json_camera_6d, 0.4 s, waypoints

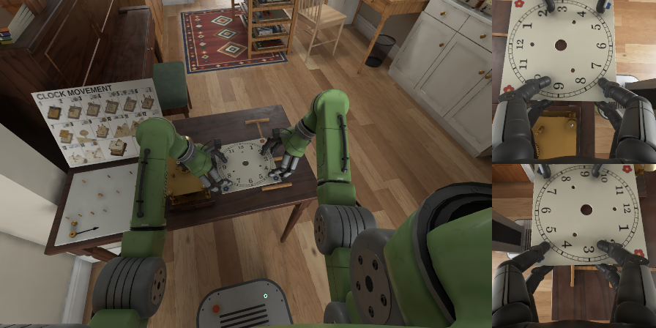R 86 -2 709, -51 58 64, -22 -80 55, 70, tips 19 -43 146, 18 43 147, -18 43 147, -18 -43 146. L -78 30 688, 51 39 77, 23 80 -55, 70, tips 18 43 146, 18 -43 147, -18 -43 147, -18 43 146. Base. Camera 750, 0 -57 -82
{"right": {"position": [0.086, -0.002, 0.709], "rotation": [-0.834, -0.138, -0.534, -0.222, -0.803, 0.554], "gripper": 0.070, "thumb": [0.019, -0.043, 0.146], "index": [0.018, 0.043, 0.147], "middle": [-0.018, 0.043, 0.147], "ring": [-0.018, -0.043, 0.146]}, "left": {"position": [-0.078, 0.030, 0.688], "rotation": [0.831, -0.456, -0.317, 0.228, 0.800, -0.555], "gripper": 0.070, "thumb": [0.018, 0.043, 0.146], "index": [0.018, -0.043, 0.147], "middle": [-0.018, -0.043, 0.147], "ring": [-0.018, 0.043, 0.146]}, "base": [0.000, 0.000, 0.000]}

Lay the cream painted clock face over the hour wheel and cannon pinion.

{"right": {"position": [0.080, -0.003, 0.707], "rotation": [-0.831, -0.138, -0.539, -0.225, -0.802, 0.553], "gripper": 0.070, "thumb": [0.019, -0.043, 0.146], "index": [0.018, 0.042, 0.147], "middle": [-0.018, 0.045, 0.147], "ring": [-0.018, -0.042, 0.147]}, "left": {"position": [-0.072, 0.028, 0.687], "rotation": [0.832, -0.447, -0.330, 0.214, 0.806, -0.552], "gripper": 0.069, "thumb": [0.018, 0.043, 0.147], "index": [0.018, -0.042, 0.147], "middle": [-0.018, -0.043, 0.147], "ring": [-0.018, 0.043, 0.147]}, "base": [-0.003, 0.002, 0.000]}
